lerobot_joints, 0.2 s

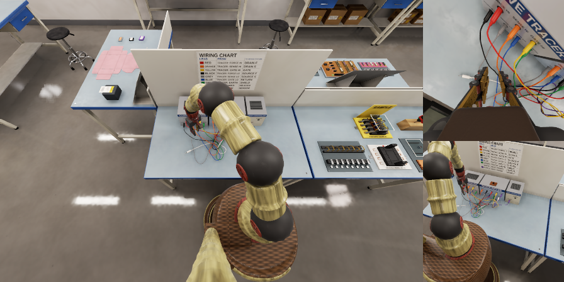R joints -28 40 37 69 0 34 -13, 602 309 129, 1 1 -100, 66 -75 0, 26. Torso joints 415. Base. Head 0 63. Camera 44 197 1085, 45 0 -90, 0 -100 0
{"j1.pos": -28.3, "j2.pos": 39.9, "j3.pos": 37.0, "j4.pos": 68.6, "j5.pos": 0.4, "j6.pos": 33.5, "j7.pos": -13.2, "grip.pos": 20, "t1.pos": 414.9, "forward.pos": 0.0, "left.pos": 0.0, "turn_left.pos": 0.0, "pan.pos": -0.1, "tilt.pos": 63.2}

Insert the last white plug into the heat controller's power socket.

{"j1.pos": -30.6, "j2.pos": 38.2, "j3.pos": 38.4, "j4.pos": 70.9, "j5.pos": -0.2, "j6.pos": 31.8, "j7.pos": -29.8, "grip.pos": 20, "t1.pos": 414.9, "forward.pos": 0.0, "left.pos": 0.0, "turn_left.pos": 0.0, "pan.pos": -0.1, "tilt.pos": 63.2}
